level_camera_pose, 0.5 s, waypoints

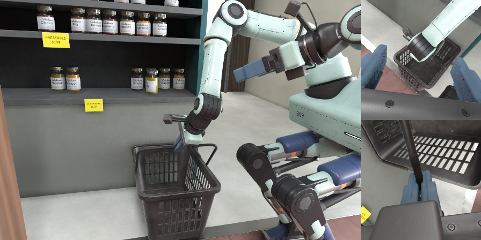R 9 353 805, -34 79 51, 20 59 -79, 8. L 169 64 596, -66 44 61, 66 -5 75, 94. Camera 724, 1 30 95, 100 -4 0
R502588451466579551520559421008 L542516399434544561566495575094

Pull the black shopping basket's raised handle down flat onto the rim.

R507613435466580550520558421054
